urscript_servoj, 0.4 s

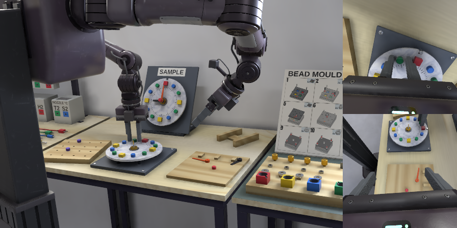R joints 81 60 -104 95 -60 37 13, 410 -189 189, -28 64 -72, 92 40 0, 110. L joints 74 37 -111 100 -62 -18 4, 396 151 55, 0 0 -100, 55 -83 -1, 26. Torso joints 887. Base. Camera -530 -1083 571, 65 71 -27, 73 -68 -7
servoj([1.4167, 1.0552, -1.8080, 1.6605, -1.0427, 0.6462, 0.2337]) # right
rq_move(1) # right
servoj([1.2897, 0.6504, -1.9322, 1.7446, -1.0805, -0.3104, 0.0709]) # left
rq_move(194) # left
set_torso([0.887])
set_base([0.000, 0.000, 0.0000])

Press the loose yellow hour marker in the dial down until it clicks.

servoj([1.4166, 1.0548, -1.8086, 1.6583, -1.0432, 0.6476, 0.2321]) # right
servoj([1.3191, 0.5927, -1.9000, 1.7873, -1.1540, -0.3033, 0.1174]) # left
rq_move(255) # left
set_base([0.000, 0.000, 0.0002])
